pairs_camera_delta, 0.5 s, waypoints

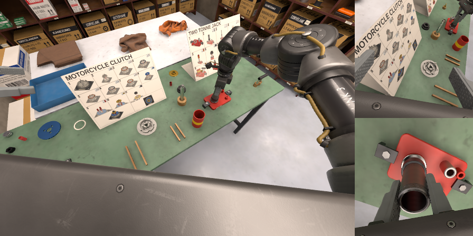R 225 -152 749, 0 51 86, 35 -81 48, 35. L -449 -111 389, 62 -23 75, 71 58 -40, 110. Base. Camera 671, 0 -51 -86

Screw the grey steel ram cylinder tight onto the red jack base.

R: position x=+0 y=+0 z=+1 rotation rx=-0.2 ry=+33.0 rz=+56.7 grip=-35 | L: position x=+0 y=+0 z=+0 | base forward=+0 left=+0 turn_left=+0.0
